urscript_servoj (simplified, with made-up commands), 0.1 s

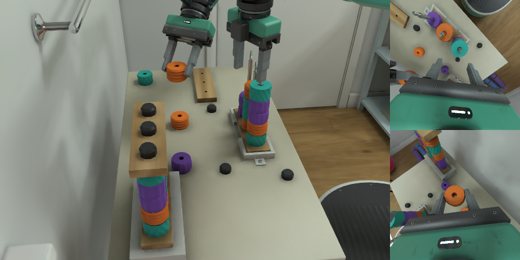R joints 95 20 -95 79 -77 43 -12, 723 74 196, 28 65 -71, 92 -39 0, 47. L joints 121 32 -113 103 114 -79 99, 562 133 227, 0 0 -100, -60 80 0, 64. Torso joints 527. Base. Camera 645 881 616, 4 -80 -59, -100 -4 -2
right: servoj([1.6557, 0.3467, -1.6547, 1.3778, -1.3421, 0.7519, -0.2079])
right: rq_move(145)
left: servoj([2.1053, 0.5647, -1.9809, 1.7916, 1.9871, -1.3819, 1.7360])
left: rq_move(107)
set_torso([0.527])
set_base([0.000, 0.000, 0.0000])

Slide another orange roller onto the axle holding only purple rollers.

right: servoj([1.6860, 0.4369, -1.6238, 1.5080, -1.3063, 0.7984, -0.2249])
right: rq_move(168)
left: servoj([2.0456, 0.5560, -2.0042, 1.6808, 1.9541, -1.3725, 1.6399])
set_base([0.000, 0.000, -0.0001])
